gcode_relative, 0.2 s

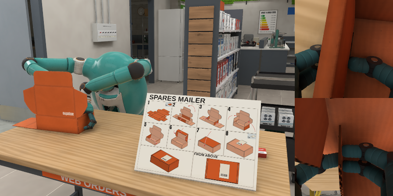R 568 -176 33, 43 -2 -90, 5 100 0, 0, tips 0 -11 129, 12 4 130, -12 4 130. L 554 69 2, 49 18 -85, 12 -98 -14, 5, tips 0 13 124, 12 -9 130, -12 -10 126. Base. Camera 1725 821 501, -92 -31 -24, -32 95 -1

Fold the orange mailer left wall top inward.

T2 G91 G1 X-3.2 Y-0.7 Z6.0 A-0.1 B0.2 C-0.5 S5.6
T2 M100 (thumb) 0.0 3.0 -1.1
T2 M100 (index) 0.0 -6.7 3.2
T2 M100 (middle) 0.0 -8.1 0.0
